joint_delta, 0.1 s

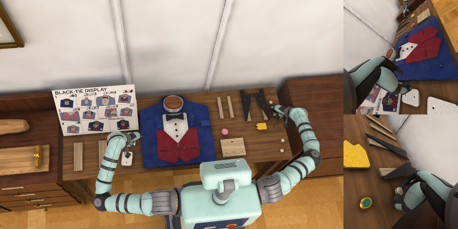R joints 41 70 -48 63 127 -48 -38, 544 -475 862, 4 2 -100, 87 50 5, 7, tips 15 25 90, 15 52 92, 5 36 58. L joints 11 63 10 116 117 -97 4, 398 340 1001, 0 0 -100, -61 79 0, 21, tips 13 -16 105, 13 -62 106, 6 -36 62. Torso joints 280. Base. Camera -231 279 2761, 40 -7 -91, -11 -99 3

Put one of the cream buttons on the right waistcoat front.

R501529500550491504528493t500502499i500497498m500500499 L499500501500500500500501t500500500i500500500m500500500 B500500500
